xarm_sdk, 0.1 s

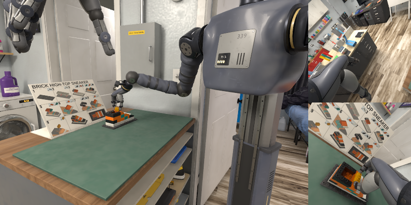R 270 -636 113, -3 -6 -100, 42 -91 5, 14, tips 15 27 124, 15 67 125, 6 45 63, -10 43 56, -22 42 51. L 607 53 398, 0 0 -100, -100 0 0, 96, tips 15 12 123, 21 -106 124, 4 -106 125, -13 -107 122, -28 -104 102. Base. Camera 651 352 371, -54 -82 -21, -84 54 2
right.set_servo_cartesian([269.8, -635.8, 113.4, 177.4, 2.9, 24.5])
right.set_gripper_position(124)
right.move_thumb(14.9, 26.8, 123.9)
right.move_index(14.5, 66.9, 125.0)
right.move_middle(6.3, 44.6, 63.2)
right.move_ring(-10.0, 42.7, 56.1)
right.move_little(-21.9, 42.0, 51.3)
left.set_servo_cartesian([606.6, 53.2, 397.7, 180.0, 0.0, -90.0])
left.set_gripper_position(850)
left.move_thumb(15.1, 12.0, 123.1)
left.move_index(21.1, -105.7, 124.2)
left.move_middle(4.0, -106.2, 125.3)
left.move_ring(-12.5, -106.9, 121.5)
left.move_little(-28.1, -104.4, 102.2)
base.move(0.0, 0.0, 0.0)

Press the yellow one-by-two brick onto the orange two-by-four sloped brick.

right.set_servo_cartesian([269.3, -637.2, 111.6, 178.7, -0.3, 24.6])
right.set_gripper_position(0)
right.move_thumb(18.9, 58.6, 111.9)
right.move_index(20.9, 36.4, 112.1)
right.move_middle(6.3, 45.2, 63.5)
right.move_ring(-10.1, 43.0, 55.9)
right.move_little(-21.7, 42.0, 51.9)
left.set_servo_cartesian([606.5, 53.3, 397.8, 180.0, 0.0, -90.0])
